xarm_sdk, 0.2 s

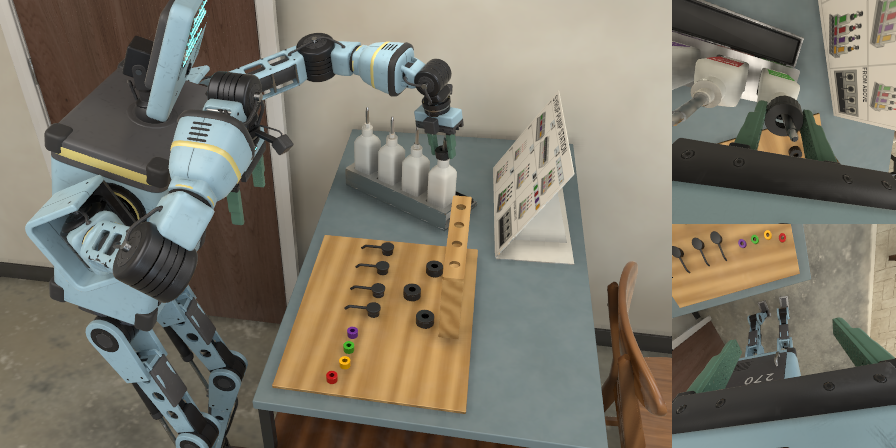R 318 -182 433, 0 0 -100, 0 -100 0, 110. L 616 407 211, 17 4 -99, 89 -43 13, 40. Base. Camera 741 -1183 1172, -20 77 -60, 97 23 -4
right.set_servo_cartesian([317.9, -181.5, 432.7, 179.9, 0.2, 0.0])
right.set_gripper_position(850)
left.set_servo_cartesian([615.7, 407.0, 211.1, 172.4, -6.3, 64.9])
left.set_gripper_position(309)
base.move(0.0, 0.0, 0.0)

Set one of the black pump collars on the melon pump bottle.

right.set_servo_cartesian([317.8, -181.2, 432.7, 179.9, 0.2, 0.0])
left.set_servo_cartesian([614.9, 407.6, 204.1, 172.5, -6.3, 64.9])
left.set_gripper_position(243)
